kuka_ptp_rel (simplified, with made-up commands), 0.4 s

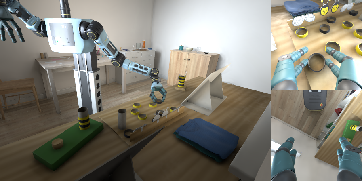R joints 130 1 -114 67 -45 88 146, 474 29 425, 0 0 -100, 0 100 0, 112, tips 19 -66 131, 19 66 131, -19 66 131, -19 -66 131. L joints -37 14 84 64 94 -63 4, 41 702 35, 70 36 -61, 46 -89 0, 44, tips 19 31 131, 19 -29 131, -19 -31 131, -19 31 131. Torso joints 740. Base. Camera 959 823 478, -88 -28 -39, -32 95 3

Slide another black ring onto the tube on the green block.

R: PTP_REL {A1 -0.03, A2 -0.01, A3 -0.01, A4 -0.06, A5 0.00, A6 0.02, A7 -0.04}
L: PTP_REL {A1 -2.81, A2 -5.87, A3 -2.53, A4 18.92, A5 -3.38, A6 0.08, A7 11.82}
L: GRIP(47.0)
L: SET_thumb({thumb_x 0.0, thumb_y 4.9, thumb_z 0.3})
L: SET_index({index_x 0.0, index_y -8.1, index_z 1.1})
L: SET_middle({middle_x 0.0, middle_y -8.7, middle_z 2.3})
L: SET_ring({ring_x 0.0, ring_y 8.8, ring_z 1.2})
